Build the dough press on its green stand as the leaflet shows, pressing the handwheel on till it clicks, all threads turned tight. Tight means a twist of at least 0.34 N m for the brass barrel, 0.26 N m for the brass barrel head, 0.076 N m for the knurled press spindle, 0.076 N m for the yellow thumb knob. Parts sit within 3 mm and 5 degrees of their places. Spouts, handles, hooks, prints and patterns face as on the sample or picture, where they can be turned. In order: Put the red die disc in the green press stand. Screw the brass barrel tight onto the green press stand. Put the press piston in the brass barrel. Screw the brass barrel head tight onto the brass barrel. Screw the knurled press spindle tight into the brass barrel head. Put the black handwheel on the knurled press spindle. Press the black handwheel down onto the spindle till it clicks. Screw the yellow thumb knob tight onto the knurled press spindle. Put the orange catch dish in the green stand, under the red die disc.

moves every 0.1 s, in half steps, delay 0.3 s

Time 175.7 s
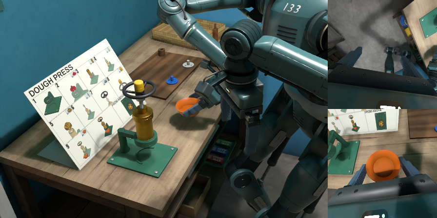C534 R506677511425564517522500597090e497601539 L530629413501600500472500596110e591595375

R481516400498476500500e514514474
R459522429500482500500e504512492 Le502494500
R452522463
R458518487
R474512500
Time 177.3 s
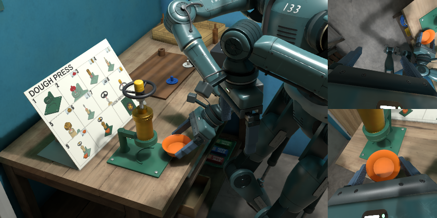C534 R493685473424565494492500600090e503603526 L530629413501600500472500596110e591594375

R446504495
R452506495
R462508497
R476508500
R486508502
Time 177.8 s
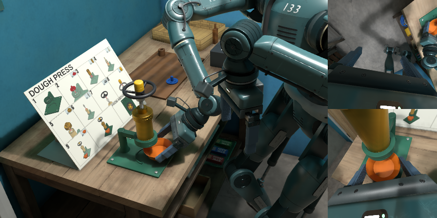C534 R478686472424565494492500600090e501603529 L530629413501600500472500596110e591594375

R490508504
R490508504
R490506504
R492504504
R494504504
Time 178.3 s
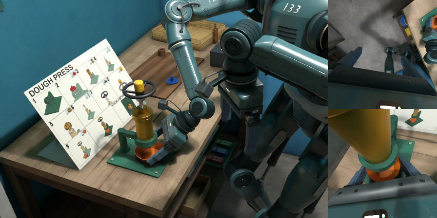C534 R473689472424565494492500600090e500604530 L530629413501600500472500596110e591594375

hold
hold
R492504502
R490504502
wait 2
R492504500
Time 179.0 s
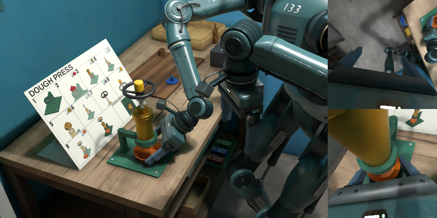C534 R472689472424564494492500600090e500604531 L530629413501600500472500596110e591594375

R488504500
hold
hold
R488504502500500502520
hold
hold
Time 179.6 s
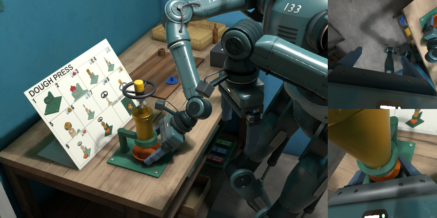C534 R471689472424565494492500600090e500604531 L530629413501600500472500596110e591594375

hold
R502498500
hold
R502498500
R514496500
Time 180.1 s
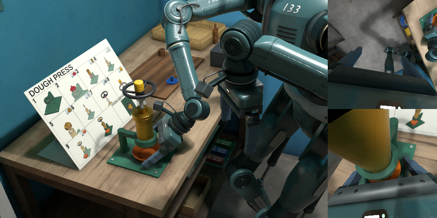C534 R470689472423564494492500600110e500605531 L530629413501600500472500596110e591594375

R530490502
R546484503
R554478503
R560472503
R562466505
R560458505
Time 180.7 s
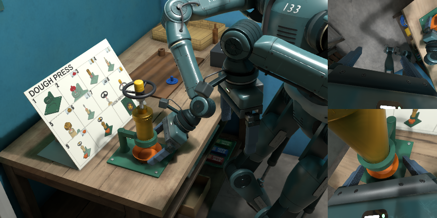C534 R475687473423564494492500600110e500603531 L530629413501600500472500596110e591594375

R558456505
R544462503
R530474502
R514486500
R506496500
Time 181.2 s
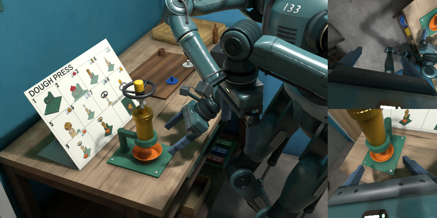C534 R491678474423564494492500600110e501597529 L530629413501600500472500596110e591594375

hold
R500500500
hold
hold
hold
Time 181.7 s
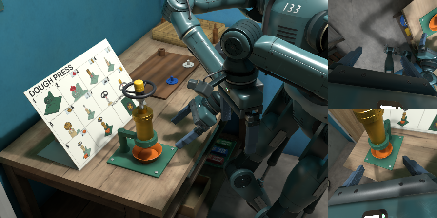C534 R495674474423564494492500600110e502596528 L530629413501600500472500596110e591594375

hold
hold
hold
hold
hold
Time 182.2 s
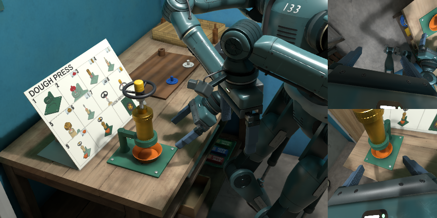C534 R495674474423564494492500600110e502596528 L530629413501600500472500596110e591594375

hold
hold
hold
hold
hold
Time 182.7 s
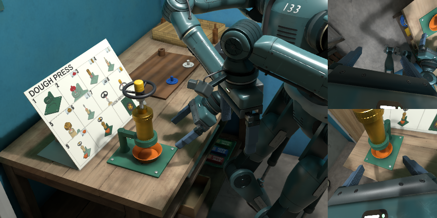C534 R495674474423564494492500600110e502596528 L530629413501600500472500596110e591594375

done
